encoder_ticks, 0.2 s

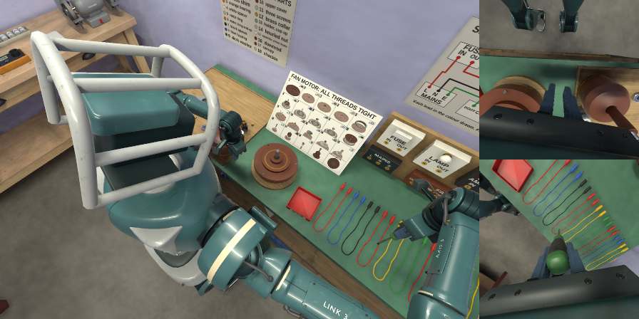R joints 118 83 -111 92 -86 97 -54, 401 -508 272, 0 0 -100, 89 -46 0, 29. L joints 61 33 -77 123 -112 100 -104, 329 87 131, 0 0 -100, 17 99 0, 17. Torso joints 448. Base. Camera -10 -288 928, 36 37 -85, 68 -74 -3
3388,2990,788,3095,1066,3150,1433,29,2741,2422,1171,3451,771,3188,864,17,448,0,0,2048

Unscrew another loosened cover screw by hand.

3388,2990,789,3095,1066,3151,1433,0,2773,2318,1128,3359,768,3164,673,17,448,0,0,2048
